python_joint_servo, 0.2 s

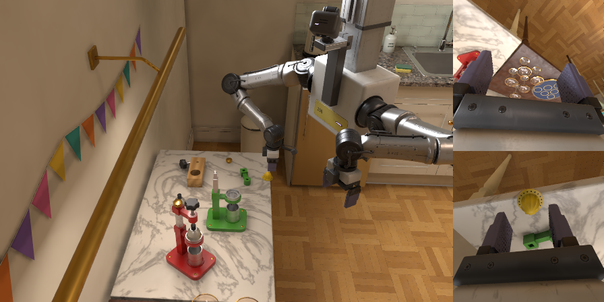R joints 63 50 -124 138 -145 72 -48, 213 -209 861, 0 0 -100, 49 87 0, 54. L joints -14 108 23 122 109 -87 38, 375 410 1227, 0 0 -100, 0 100 0, 94. Torso joints 432. Base. Camera 1107 1126 2057, -36 -74 -57, -90 44 0
right.servo_j([1.108, 0.881, -2.165, 2.417, -2.528, 1.258, -0.833])
right.gripper.move(0.054)
left.servo_j([-0.252, 1.889, 0.401, 2.136, 1.902, -1.518, 0.660])
left.gripper.move(0.094)
torso.move(0.432)
base.move(0.000, 0.000, 0.000)

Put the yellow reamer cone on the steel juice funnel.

right.servo_j([1.103, 0.881, -2.162, 2.414, -2.529, 1.260, -0.835])
left.servo_j([-0.252, 1.889, 0.401, 2.137, 1.901, -1.517, 0.661])
